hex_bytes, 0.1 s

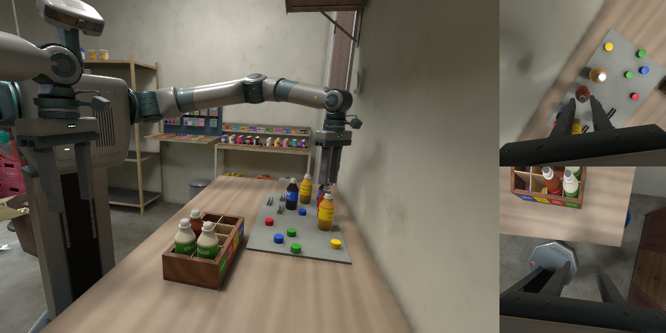R -359 201 472, 0 100 0, -22 0 -98, 60. L 276 229 788, 0 100 0, -84 0 -54, 35. Base. Camera 1180, 1 24 97, 100 -4 0

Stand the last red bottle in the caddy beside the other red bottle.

80080080080080080088680180283D800800800BA3800800800
